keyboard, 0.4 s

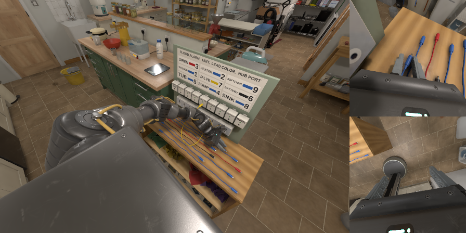R 510 303 -136, 0 100 0, 67 0 -74, 110. L 303 728 416, 67 64 -38, -49 0 -87, 23. Base. Head 48 47. Camera 746, 0 73 68, 100 0 0

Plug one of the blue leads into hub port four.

L> d1 x23
